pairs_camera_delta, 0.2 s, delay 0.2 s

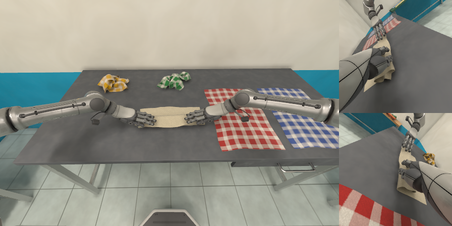R 197 66 719, -11 65 75, -99 -13 -3, 39, tips 31 105 101, 29 155 105, 5 165 110, -19 156 105. L -186 78 712, 11 66 74, -99 14 2, 39, tips 31 -105 101, 29 -155 104, 5 -166 110, -19 -156 105. Base. Head 0 48. Camera 1386, 0 -67 -75

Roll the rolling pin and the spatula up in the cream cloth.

R: position x=+0 y=-19 z=+17 rotation rx=+0.1 ry=+0.1 rz=+0.0 grip=+1 thumb thumb_x=+0 thumb_y=+0 thumb_z=+0 middle middle_x=+0 middle_y=+0 middle_z=+0 ring ring_x=+0 ring_y=+0 ring_z=+0 | L: position x=+0 y=-20 z=+17 rotation rx=+0.1 ry=+0.0 rz=+0.0 thumb thumb_x=+0 thumb_y=+0 thumb_z=+0 index index_x=+0 index_y=+1 index_z=+1 middle middle_x=+0 middle_y=+0 middle_z=+0 ring ring_x=+0 ring_y=+0 ring_z=+0 | base forward=+0 left=+0 turn_left=+0.0 | head pan=-0.1 tilt=+0.0
